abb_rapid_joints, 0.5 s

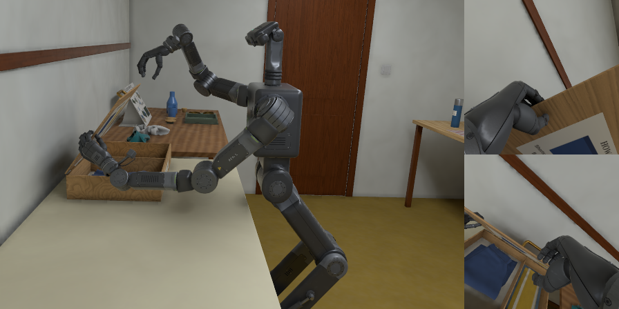R joints 96 50 -47 105 67 -104 42, 484 -269 1279, 18 0 -98, 98 0 18, 30, tips 15 24 124, 21 69 125, 4 69 125, -13 70 122, -28 72 109. L joints 41 -10 -2 47 143 -45 -62, 659 -4 1069, 26 -89 37, -78 -42 -46, 9, tips 15 -35 123, 21 -58 124, 4 -61 124, -13 -59 122, -27 -64 109. Torso joints 326. Base. Camera 275 1748 1447, -8 -97 -24, -100 7 5
T_ROB_R: MoveAbsJ [96.1,50.0,-46.7,104.5,66.8,-103.8,41.5], vmax, fine, tool0;
T_ROB_R: g_MoveTo 29.8;
T_ROB_R: Set_thumb [15.1,24.5,124.2];
T_ROB_R: Set_index [21.2,69.2,125.4];
T_ROB_R: Set_middle [3.8,69.4,125.2];
T_ROB_R: Set_ring [-12.7,70.3,121.9];
T_ROB_R: Set_little [-27.6,71.7,109.2];
T_ROB_L: MoveAbsJ [41.0,-9.6,-1.8,46.8,143.2,-45.4,-61.8], vmax, fine, tool0;
T_ROB_L: g_MoveTo 9.4;
T_ROB_L: Set_thumb [15.1,-35.0,122.7];
T_ROB_L: Set_index [21.1,-57.7,123.9];
T_ROB_L: Set_middle [4.0,-61.1,124.1];
T_ROB_L: Set_ring [-12.6,-58.9,121.8];
T_ROB_L: Set_little [-27.2,-64.2,109.0];
Set_torso [325.6];
Set_base [0.0,0.0,0.0];

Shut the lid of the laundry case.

T_ROB_R: MoveAbsJ [100.0,40.7,-50.8,84.4,64.0,-104.0,32.4], vmax, fine, tool0;
T_ROB_R: g_MoveTo 29.9;
T_ROB_R: Set_thumb [15.2,24.4,124.2];
T_ROB_R: Set_index [21.1,68.4,125.6];
T_ROB_R: Set_middle [3.8,69.8,125.0];
T_ROB_R: Set_little [-27.5,71.5,109.1];
T_ROB_L: MoveAbsJ [41.1,-9.6,-1.8,46.8,143.2,-45.2,-61.7], vmax, fine, tool0;
T_ROB_L: g_MoveTo 0.0;
T_ROB_L: Set_thumb [16.3,-39.9,121.7];
T_ROB_L: Set_index [21.0,-57.6,123.8];
T_ROB_L: Set_middle [4.0,-61.2,124.0];
T_ROB_L: Set_ring [-12.5,-57.9,121.4];
T_ROB_L: Set_little [-27.2,-64.3,109.0];
Set_base [0.0,0.1,0.0];
